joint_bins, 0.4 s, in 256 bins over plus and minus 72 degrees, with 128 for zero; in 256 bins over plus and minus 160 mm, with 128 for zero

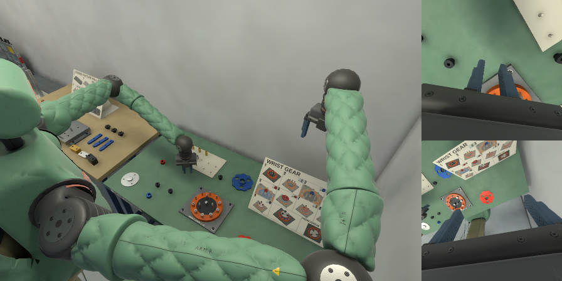R joints 112 63 -97 94 -80 101 -148, 781 -486 609, 0 0 -100, 0 -100 0, 110. L joints 79 37 -111 112 -110 68 -51, 633 91 112, 0 0 -100, 75 -66 0, 26. Torso joints 923. Base. Camera 122 -678 1159, 50 55 -67, 73 -69 -3

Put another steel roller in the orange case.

128 128 128 128 128 128 128 255 130 138 127 119 135 123 106 60 128 128 128 128
